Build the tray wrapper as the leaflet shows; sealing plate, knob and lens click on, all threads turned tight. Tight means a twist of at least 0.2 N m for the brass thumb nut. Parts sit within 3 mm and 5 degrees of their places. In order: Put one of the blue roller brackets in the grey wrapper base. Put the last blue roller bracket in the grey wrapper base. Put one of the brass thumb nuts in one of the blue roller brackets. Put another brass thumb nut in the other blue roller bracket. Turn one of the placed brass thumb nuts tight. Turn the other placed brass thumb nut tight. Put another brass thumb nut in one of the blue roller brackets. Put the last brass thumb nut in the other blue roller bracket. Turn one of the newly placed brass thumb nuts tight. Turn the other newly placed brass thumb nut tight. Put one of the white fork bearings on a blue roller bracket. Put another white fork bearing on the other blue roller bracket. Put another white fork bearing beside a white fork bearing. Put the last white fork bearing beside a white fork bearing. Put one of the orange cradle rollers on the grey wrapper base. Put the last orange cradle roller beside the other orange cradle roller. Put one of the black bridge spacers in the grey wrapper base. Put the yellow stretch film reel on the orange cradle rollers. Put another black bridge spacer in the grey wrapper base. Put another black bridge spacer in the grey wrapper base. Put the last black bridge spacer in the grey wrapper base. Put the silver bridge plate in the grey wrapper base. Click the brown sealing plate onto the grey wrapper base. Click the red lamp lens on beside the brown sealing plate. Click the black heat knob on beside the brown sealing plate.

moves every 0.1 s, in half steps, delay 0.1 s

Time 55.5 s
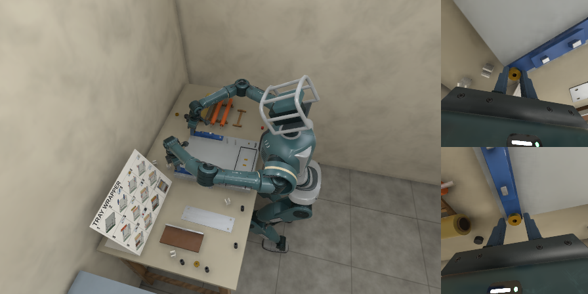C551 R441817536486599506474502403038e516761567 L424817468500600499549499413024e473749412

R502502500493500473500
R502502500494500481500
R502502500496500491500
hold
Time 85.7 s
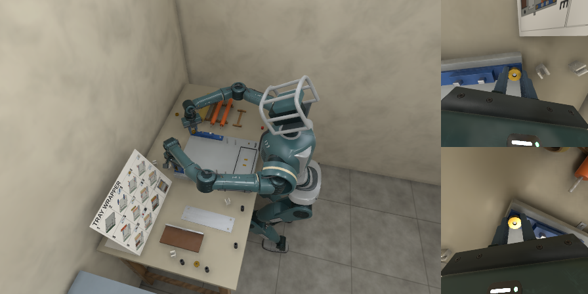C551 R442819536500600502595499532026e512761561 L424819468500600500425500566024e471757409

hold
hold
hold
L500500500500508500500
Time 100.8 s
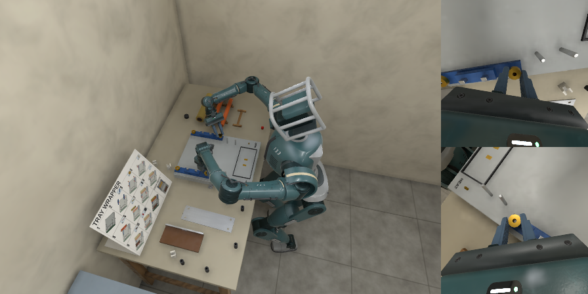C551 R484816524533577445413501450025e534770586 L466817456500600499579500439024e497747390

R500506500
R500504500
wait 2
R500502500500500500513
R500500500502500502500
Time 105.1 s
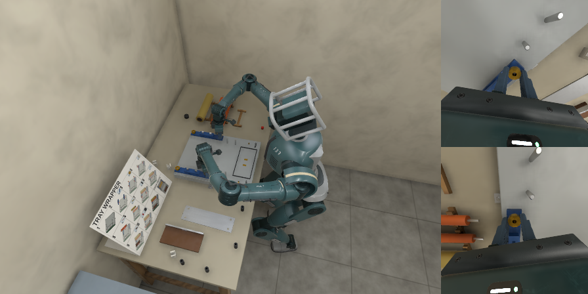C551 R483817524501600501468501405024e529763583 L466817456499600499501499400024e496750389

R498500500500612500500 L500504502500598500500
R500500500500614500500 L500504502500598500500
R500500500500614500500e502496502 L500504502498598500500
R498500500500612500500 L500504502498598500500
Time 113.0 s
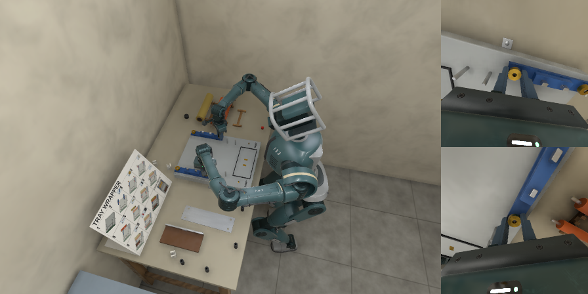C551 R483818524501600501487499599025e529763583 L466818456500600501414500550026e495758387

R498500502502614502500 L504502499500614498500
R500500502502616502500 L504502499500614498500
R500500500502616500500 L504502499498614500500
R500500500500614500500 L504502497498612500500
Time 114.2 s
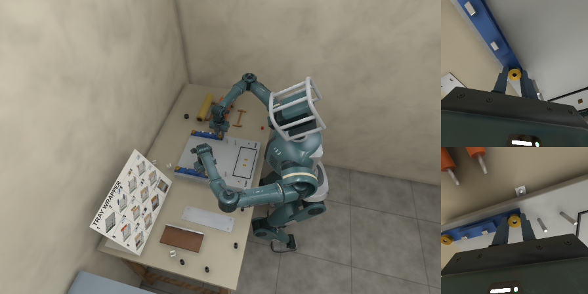C551 R483818525501600502593500464024e529762583 L466818456500600500585500552026e495760387

hold
L500500500500500500500
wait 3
R498500500500454500510 L502502500500454498510
R498500500500408500508 L504502499500408498507
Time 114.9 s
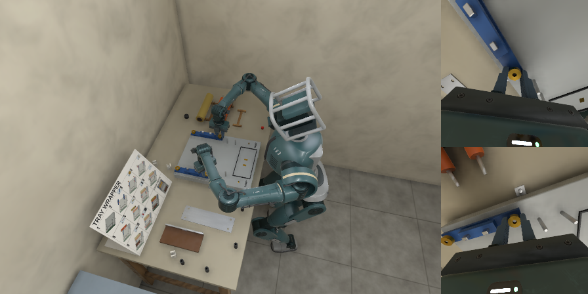C551 R483818525501600502597500475027e529762583 L466818456500600500578500562030e495761387

R500500500500388498500 L502502500500388500500
R500500500500386498500 L500500500500388500500
R500500500498386498500e502496502 L500500500502386500500
R500500500498386500500 L500500500502386500500
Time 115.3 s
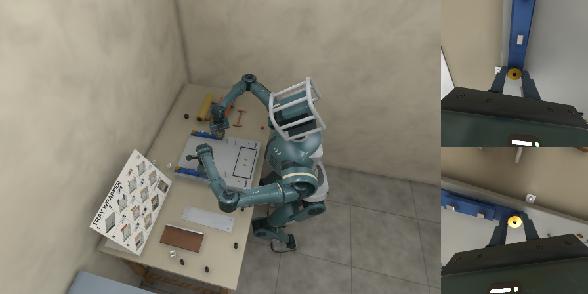C551 R483818525501600502584498555032e529763583 L466818456500600500507500600033e495760387

R500500500500388500500 L500500500500388500500
R500500500500388500500 L498498500500388500500e500490502
R500500500500386498500 L498500502502386500500
R500500500500386498500 L500500500502386500500
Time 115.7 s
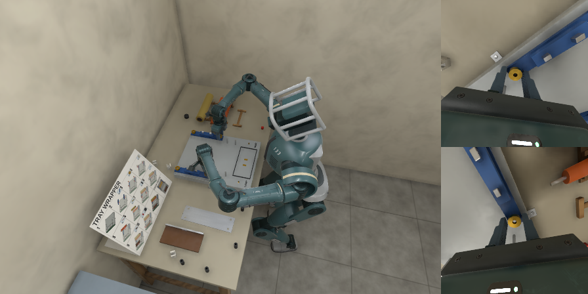C551 R483818525501600502526498597032e528763583 L466818456500600500439500579033e495759387

R500500500500388500500e500500500 L502500500500388500500
R500500500500388500500 L500500500500388500500
R500500500500388498500 L500500500500388500500
R500502500500386498500e500498500 L498500500502386500500e501486504
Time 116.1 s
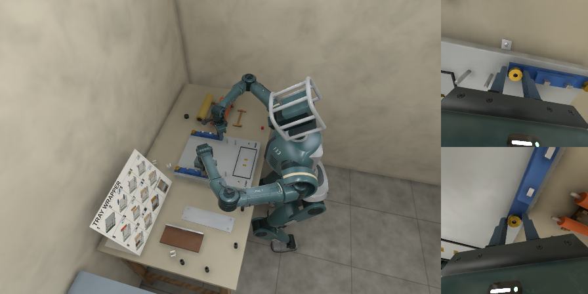C551 R483818525501600502446499584032e528763583 L466818456500600500400499509033e495758387

R500500500498386498500 L498500500502386502500
R500498502498388500500 L500500500500388500500
R500500500500388500500 L500500500500388500500
R500502500500386500500 L500500500500386500500
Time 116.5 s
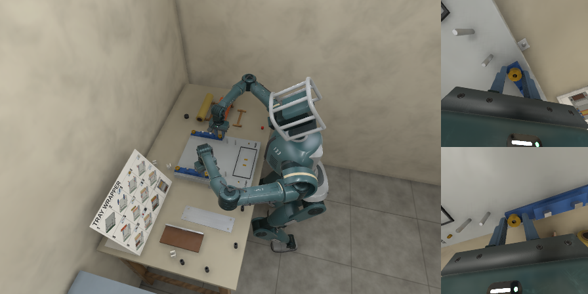C551 R483818525501600502401500517032e529764583 L466818456499600500427499432033e496755387

R500500500500386498500e500496500 L502500500502386500500
R500500500500388498500 L500500500502388500500
R500500500500388498500 L500500498500388500500
R500500500500386498500 L500500500500386500500
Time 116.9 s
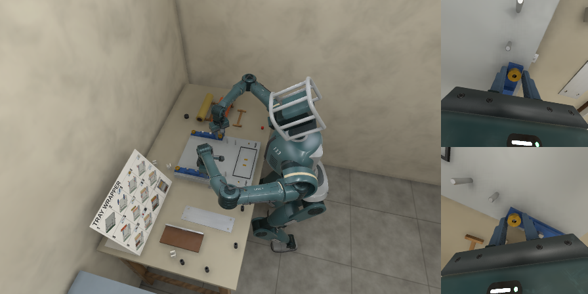C551 R483818525501600502428502431032e528764583 L466818456499600499511499401033e496753388

R500500500500386500500 L500498500502386500500
R500500500500388500500e502496502 L500500500502388500500e503484504
R500500500500388498500 L500500500500388500500
R500498500500388498500 L500500500500388500500
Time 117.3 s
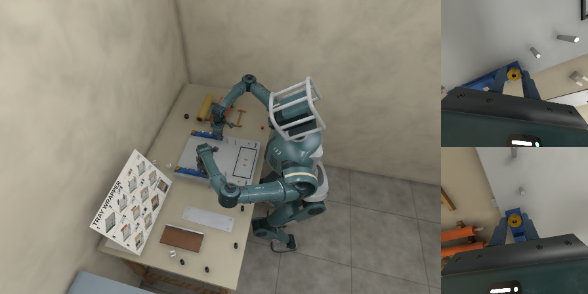C551 R483818525501600502503502400032e528764583 L466818456499600499581500442033e496750389

R500500500500388498500 L500500500502388500500
R500500500500394500488 L500500500502396500488
R500500500500434500500 L500500500500436500500
R500500500500486500500 L502500502500486500500
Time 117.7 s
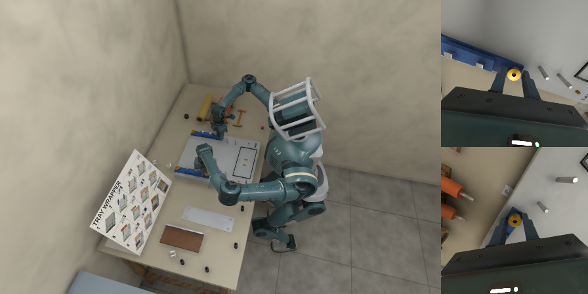C551 R483818524501600502564501423026e528765583 L466818456500600499600500504033e496748389

R498500502500546500500e502492502 L500500502500544500500
R498500502500590500500 L500500500498588500500
R498500502500610502495 L500502498498608500500
R498500502500616502500 L504500499498614498500
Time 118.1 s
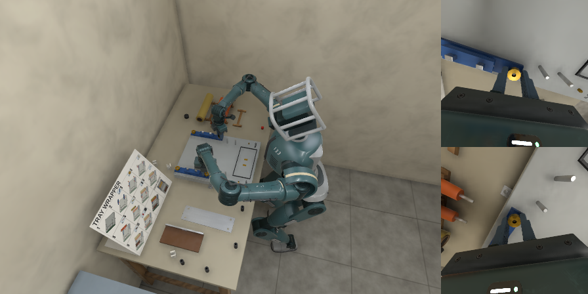C551 R483818524501600502530501405024e529764583 L466818456499600499594501465026e496750389

R498500502502614502500 L504500499498614498500
R498500502502614502500e500494500 L502502500498614500494
R498500502502616502500 L502502500498614500500
R498500502502616502500 L504502499498614498500
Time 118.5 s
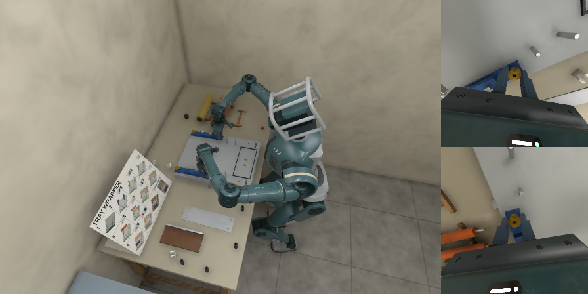C551 R483818524501600501441502419024e529763583 L466818456498600499528500404025e496753388

R498500502502614502500 L504502499498612498500
R498500502502614502500 L502502500498612498500
R498500502502616502500e500496500 L502502500498614498500
R498500502502616502500 L502502500498614500500
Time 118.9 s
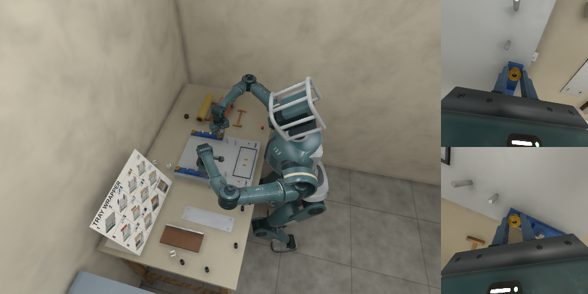C551 R483818524501600501402501478024e529764583 L466818456499600500457499410025e496755387

R498500502502614502500 L502502500498614500500
R498500502502614502500 L502502500498612500500e500500500
R498502502502614502500e500496500 L502502500498612500500
R498502502502614502500 L502502500498614500500
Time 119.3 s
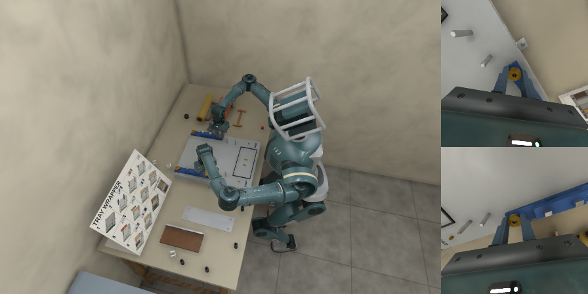C551 R483818524501600501418500558024e529763583 L466818456499600501405499470025e495756387

R498502502502614502500 L504502499498614500500
R498502502502614502500 L504502499498614500500
R498502502502614502500e500496500 L504502499498612498500
R498502502502614502500 L504502499498612498500
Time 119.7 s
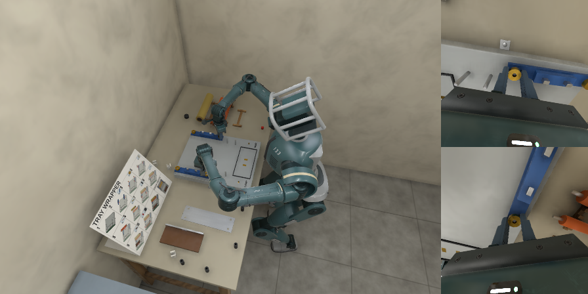C551 R483818524502600501498499600024e529763583 L466818456499600500419499559025e495758387

R498502502502614502500 L504502499500614498500
R498502502502614502500 L504502499500614498500
R498502502502614502500e497496496 L502502500498612498500
R498502502502612500500 L502502498498612500500
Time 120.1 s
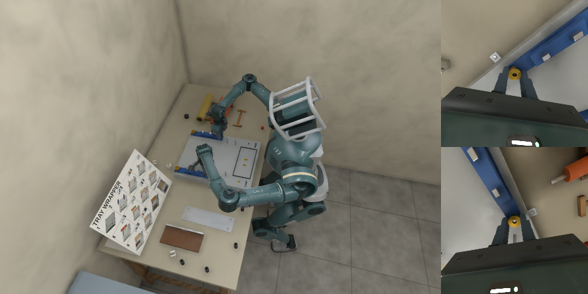C551 R483818524501600501572499569024e529763584 L466818456500600501489499599025e495760387

R498502502502614500500 L502502498498614500500
R498502502502614500500 L502502498498614500500
R498502502502614500500e500492500 L502502500498612500500
R498502502502606500500 L502502500496604501500
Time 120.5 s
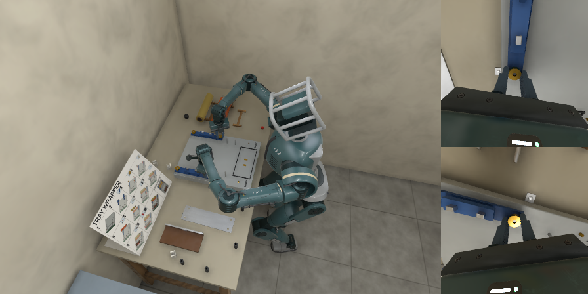C551 R483818524501600501600499494024e529763584 L466818456501600500566499575024e495761387

R498502502502568500500 L502502500498566500500
R498502500502526500500 L502502500498526500500
hold
hold
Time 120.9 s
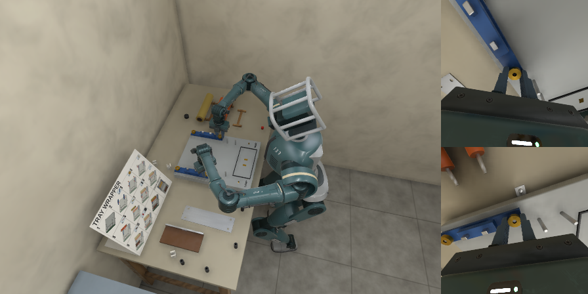C551 R483818524501600501594499465024e529762583 L466818456500600500585500552024e495761387

R500500500500500500500
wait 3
R498500500500454500510 L502502500500452500510
R498500500500408500508 L502502500500406500508
R500502500500390500500 L502502500500388500500
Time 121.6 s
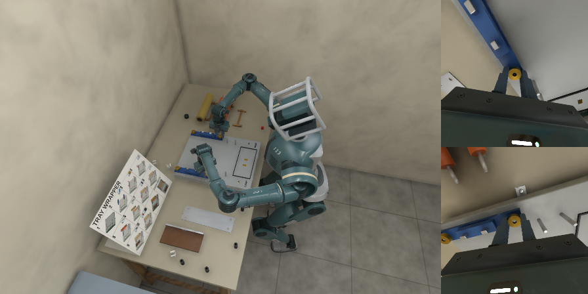C551 R483818525501600501600499497032e529763583 L466819456500600500564500577034e495761387

R500502500500388500500 L500500500500388500500
R500500500500386502500e502498502 L500500500500386500500
R500500500500388502500 L500500500500386500500
R500500500500388500500 L500500500500388500500
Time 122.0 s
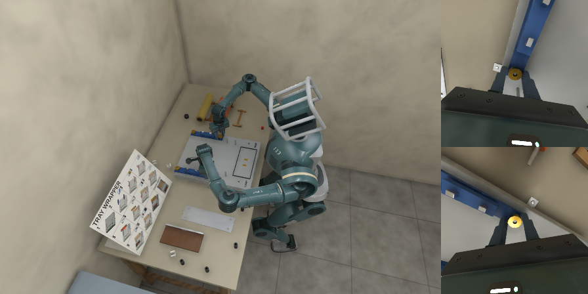C551 R483819524500600501570499571032e529763584 L466819456500600500486500599032e495761387

R500500500500388498500 L500500500500386500500
R500500500500388500500e502496500 L500500500500386500500e500492500
R500500500498388500500 L500500502500388500500
R500500500498386500500 L500498502500388500500
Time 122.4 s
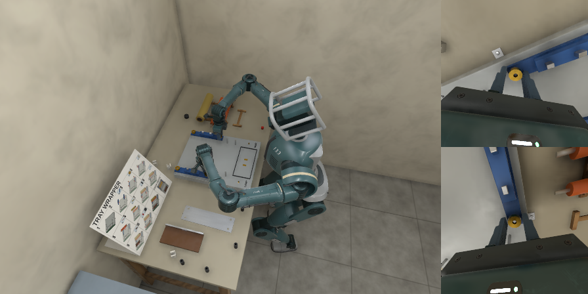C551 R483819524500600501495499600032e529763584 L466819456500600500418501557032e495760387

R500500500500386500500 L500500500500386500500
R500500500500388500500 L500500500500386500500e500490502
R500500500500388500500 L500500500500388500500
R500500500500388500500e500496500 L500500500500388500500
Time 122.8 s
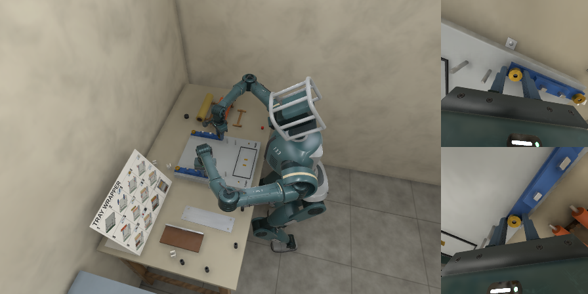C551 R483819525501600500423500564032e529764584 L466819456501600500403500477032e495758387

R500500500500386500500 L500500500500388502500
R500500500500386500500 L500500500500388502500
R500500500498388500500 L500500500500386500500
R500500500498388500500e500498500 L500500500500386500500e501486504
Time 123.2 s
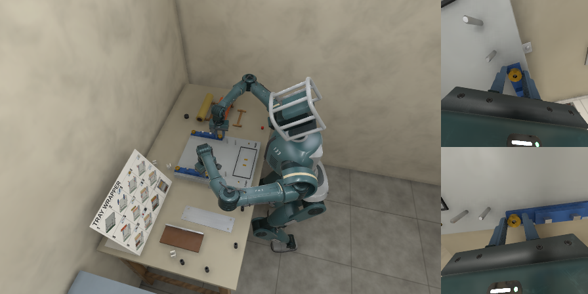C551 R483819525501600500401501486032e529764584 L466819456500600500451500413032e495757387

R500500500500388500500 L500500500500386500500
R500500500500388500500 L500500500500388500500
R500500500500386500500 L498500500502388500500
R500500500500388500500 L498500500500388500500
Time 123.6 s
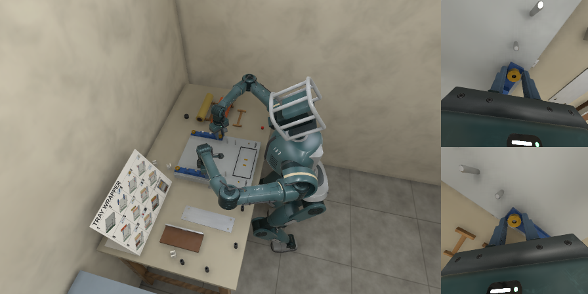C551 R483819525501600501443501418032e529764583 L466819456500600500532500405032e496755388

R500500500500388500500e500496500 L500500498500386500500
R500500500500386500500 L502500500500386500500
R500500500500386500500 L500498500500386500500e502486502
R500500500500388500500 L500498502500386500500
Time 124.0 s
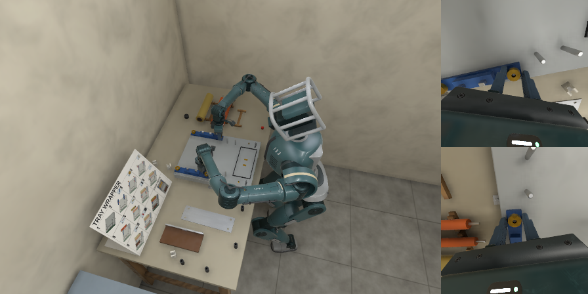C551 R483819524501600501523501403032e529764583 L466818456500600499592500460032e496752388

R500500502500396500488 L500500500500396500488
R500500502500436500500 L500502500500436500500
R500500500500486500500 L500500500500486500500
R498500502500546500500 L504500501500546500500
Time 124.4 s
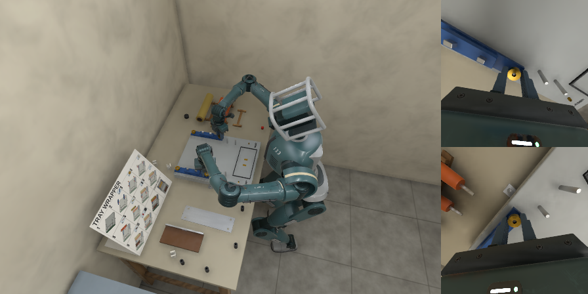C551 R483819524501600501565500424025e529765583 L466819456500600499600500507025e496751389

R498500502500590500500e500494498 L502500502500590500500
R500500502502610500495 L504500501500612498495
R500500502502616500500 L504500501500616498500e499508496
R500500500502616500500 L504500501500616500500
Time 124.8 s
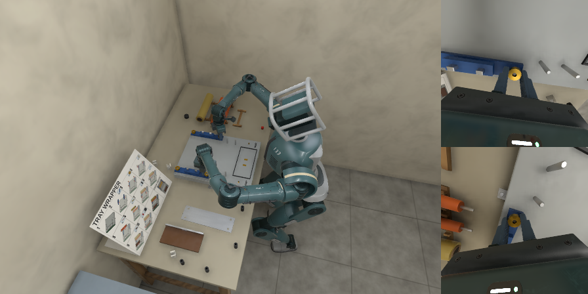C551 R483819524502600501498501400024e529764583 L466819456499600500579500439024e496753388

R500500500502612500500 L504500501500616500500
R500500500502612500500 L504500501500614498500
R500500500502614500500 L506500501498616498500
R500500500502612500500 L506500501498616500500
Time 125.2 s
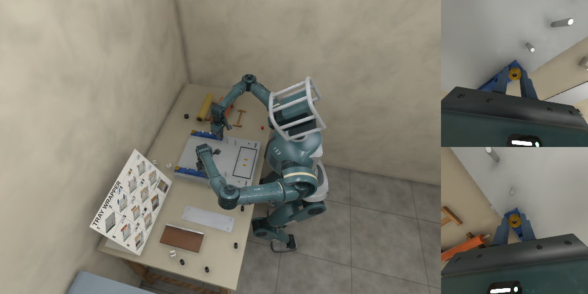C551 R483819524502600500432502427024e529764584 L465819456499600500520500402024e495755388

R500500500502612500500e500494500 L506500499500616498500
R500500500502612500500 L506500499500616498500
R498500500502612500500 L506500499498614498500
R498500500502612500500 L506500499498614498500
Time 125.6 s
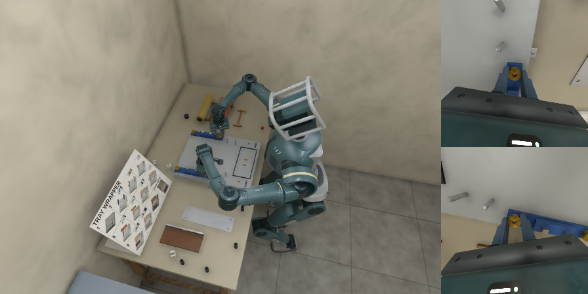C551 R483819524501600500401501511024e529764584 L466819457499600501433500426024e495757387

R498500500502614500500 L506500497498616498500
R498500500500612500500e500494498 L506500497498616498500
R498500500500612502500 L506502497498616500500
R498500500502612500500 L504502497498616500500
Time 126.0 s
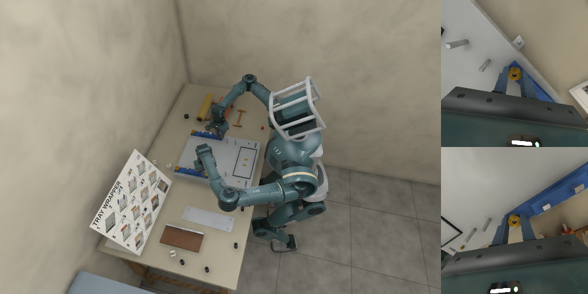C551 R483819524501600500441501581024e529763584 L466819457500600501400500499024e495759387

R498500500502614500500 L504502497498616500500e500500500
R498500500502614502500 L504502497498616500500
R498500500502612502500 L504502497498616500500
R498500500502612502500e500494500 L504502497498616500500
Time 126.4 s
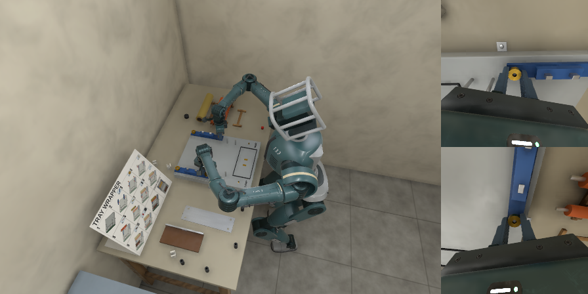C551 R483819524501600500520499598024e529764584 L466819457500600500432500574024e495760387

R498500500502612500500 L502502498498614500500
R498500500502612500500 L502502498498614500500
R498500502502612500500 L502502498498616500500
R498500502502612500500 L502502498498614500500
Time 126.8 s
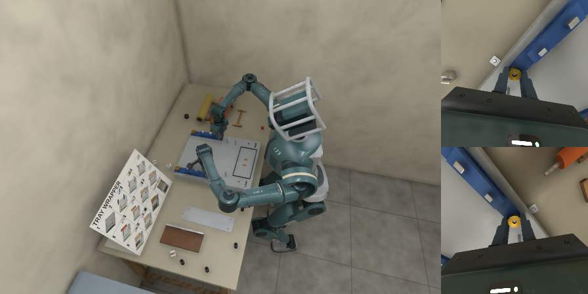C551 R483819524501600501579499561024e529763584 L466819456500600500498500600024e495761387

R498500502502614500500e498496498 L502502498498614500500
R498500502502614500500 L502502498498614500500
R498500502502606500500 L502502500498608500500
R498500502502566500500 L502502500498568500500
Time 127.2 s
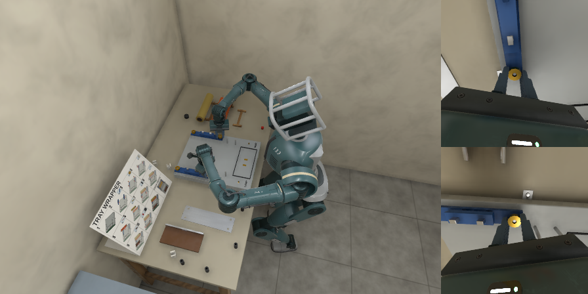C551 R483819524500600501597500474024e529763584 L466819456500600500578500562024e495762387

R498500502502524500500 L502502500498526500500
hold
hold
R500500500500500500500
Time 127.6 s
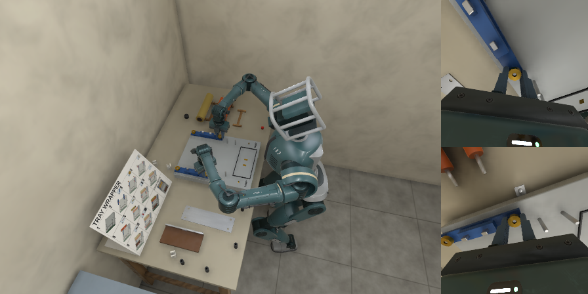C551 R483819524501600501593500463024e529763583 L466819456500600500585500553024e495762387

hold
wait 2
R500500502502466500510 L502502500498458498510
R498500502502432500508 L502502500498414498508
R498500500500418500500 L500500500500394500500
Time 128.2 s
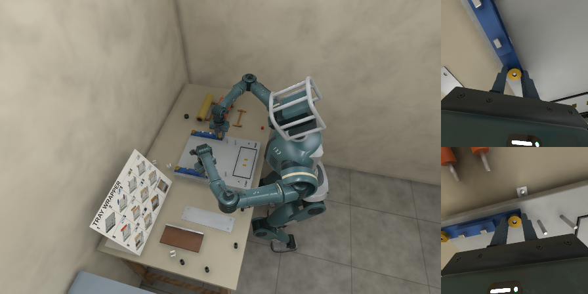C551 R483819525500600502600500494032e529763583 L466819456501600499557500582032e495762387

R500500500500416498500 L500498500500392500500
R502500500500416498500 L500498500500392500500
R500500500500418500500e502496502 L500500502500392500500
R500500500500418500500 L500500502502392500500
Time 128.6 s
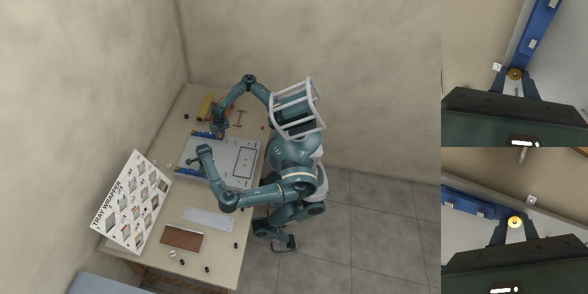C551 R483819525501600502589499546032e529764583 L466819456501600500491500600032e495762387

R500500500500418500500 L500500500502392500500e501494496
R500500500500418500500 L500500500500394500500
R500500500500418500500 L500500500500392498500
R500502500500418500500 L500500500502392500500
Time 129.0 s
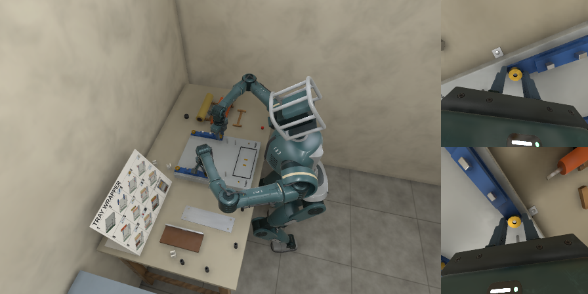C551 R483819525500600502540498592032e529763583 L466819456501600501417500555032e495761387

R500500500500418500500 L500500500500392500500
R500500500500416500500 L500500500500392500500
R500500500500416500500 L500500500500392500500e500488502
R500500500500418500500e502496502 L500500500502394500500
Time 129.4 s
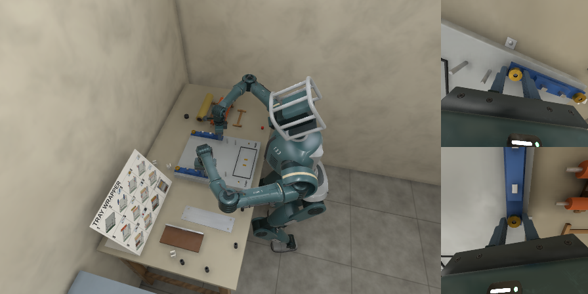C551 R483819525500600502487498599032e529764584 L466819456500600501401500489032e495760386

R500500500500418500500 L500500500502394500500
R500500500500418500500 L500500500500392500500
R500500500500418498500 L500500500500392498500
R500500500500418498500 L500500500502392498500
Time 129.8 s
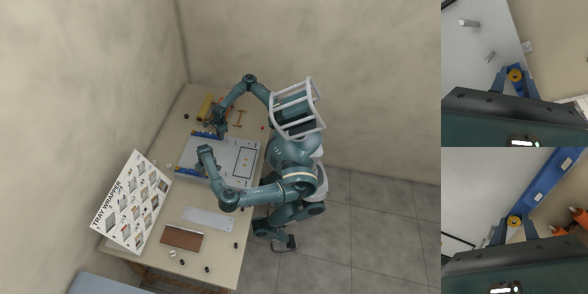C551 R483819525500600501427499569032e529764584 L466819456499600501446500416032e495758387

R500500498500418500500 L500500500502392500500
R500500498500418500500e500496500 L500500500500392500500
R500500500500416500500 L500500500500392500500
R500500500500418500500 L500500500500394500500
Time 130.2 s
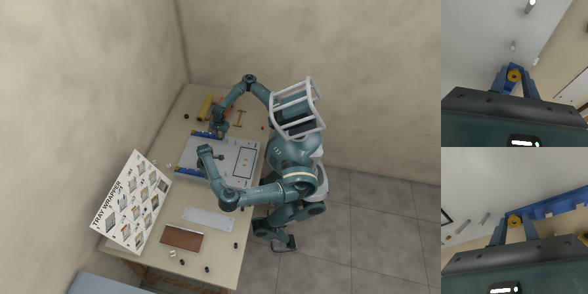C551 R483819525500600501401500514032e529764584 L466819456499600500522501402032e495757387

R500500500500418500500 L500500500500394498500e501490504
R500500500500418500500 L500500500500392498500
R500500500500418498500 L498500500500392500500
R500500500500418498500e500494500 L500500500500392500500
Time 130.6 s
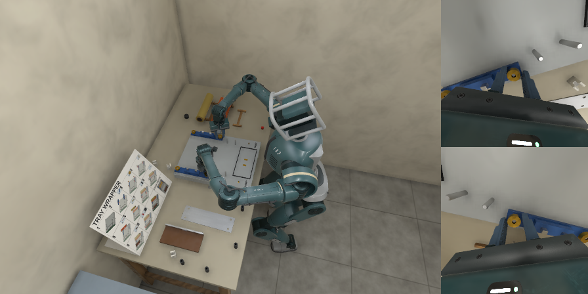C551 R483819524501600501410501456032e529765584 L466819456499600499585500447032e495756388

R500500500500422500488 L500500500502400500488
R500500500500452500500 L500500500500438500500
R500500500500492500500 L502500498500486500500
R500500500500538500500 L504500497500544500500
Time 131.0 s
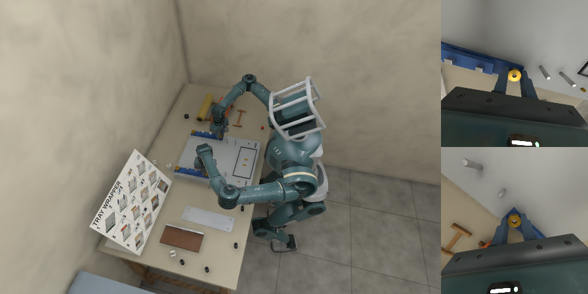C551 R483819525501600501426501433026e529764584 L466819456499600500598501480025e495755388

R500500500500572500500 L504500497498588500500
R500500500500586502494 L502500498498606500495
R500500500500588502500 L502500498498610500500
R500500500500588500500 L502500498498610500500
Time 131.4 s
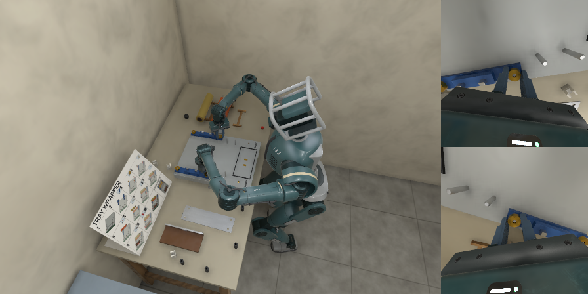C551 R483819525501600501401501485026e529764584 L466819456499600500563501422024e495757387

R500500500500588500500e502494502 L502500498498610500500
R498500500500588500500 L502500498498610500500
R498500500500588502500 L502500500498610500500
R498500500500590502500 L502500500498610500500
